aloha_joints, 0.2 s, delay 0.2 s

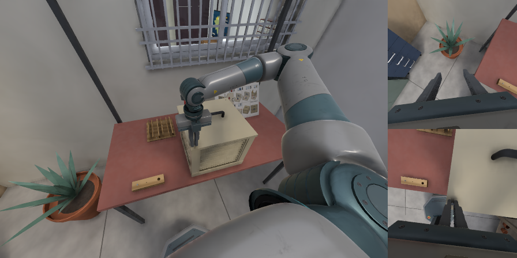R joints 101 48 -104 133 -88 82 96, 442 -208 308, -1 -1 -100, -21 -98 1, 8. L joints 106 89 -98 137 -107 88 72, 460 485 373, 38 17 -91, 42 -91 0, 69. Torso joints 768. Base. Camera 123 -37 776, 61 -33 -72, -47 -88 0
[1.857, 1.548, -1.710, 2.385, -1.875, 1.532, 1.262, 0.54, 1.768, 0.829, -1.808, 2.322, -1.529, 1.424, 1.681, 0.06, 0.768, 0.000, 0.000, 0.000]

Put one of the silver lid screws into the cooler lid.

[1.858, 1.549, -1.710, 2.385, -1.875, 1.532, 1.262, 0.54, 1.767, 0.830, -1.809, 2.322, -1.529, 1.424, 1.681, 0.19, 0.768, 0.000, 0.000, 0.000]
